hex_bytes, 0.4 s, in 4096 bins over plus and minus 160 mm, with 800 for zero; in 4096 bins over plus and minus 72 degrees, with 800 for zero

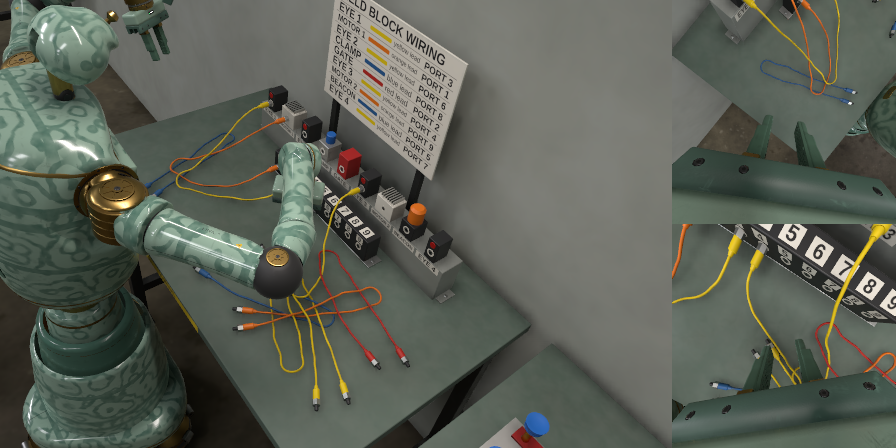R 21 968 964, 4 98 21, 99 -1 -14, 32. L -374 822 1385, 31 94 -15, -44 1 -90, 32. Base. Camera 1937, 8 71 70, 99 -12 0

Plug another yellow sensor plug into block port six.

65568BA5A86D829641B60800800800800800800B67800800800
